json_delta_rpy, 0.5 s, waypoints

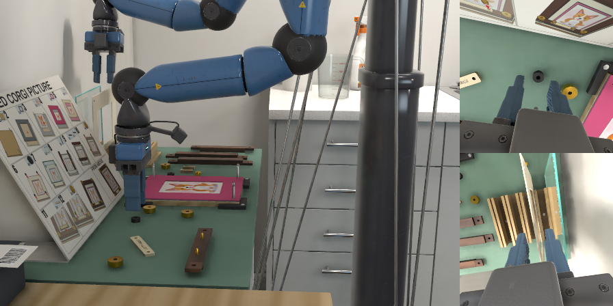R 582 -294 224, 1 21 -98, 100 1 2, 25. L 391 200 43, 0 0 -100, 0 -100 0, 34. Base. Camera 123 1350 418, 7 -97 -23, -100 -7 0

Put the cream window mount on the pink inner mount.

{"right": {"position": {"x": -0.4, "y": 0.1, "z": -36.8}, "rotation": {"roll": 0.0, "pitch": 0.6, "yaw": -0.1}}, "left": {"position": {"x": 0.1, "y": 0.0, "z": 0.0}}}
